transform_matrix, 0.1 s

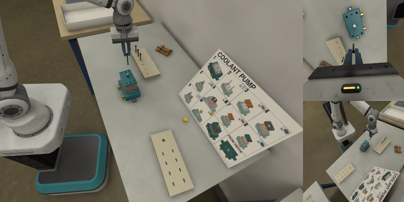R 484 248 200, 1 2 -100, -99 -13 -2, 9. Base. Camera 526 -362 693, 9 56 -83, 100 -8 5
matrix: 0.128 -0.992 0.013 0.484 -0.992 -0.127 0.019 0.248 -0.017 -0.015 -1.000 0.200; gripper: 0.009
base: 0.000 0.000 0.000

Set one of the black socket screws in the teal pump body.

matrix: 0.298 -0.955 0.001 0.461 -0.955 -0.298 0.012 0.219 -0.011 -0.004 -1.000 0.207; gripper: 0.001
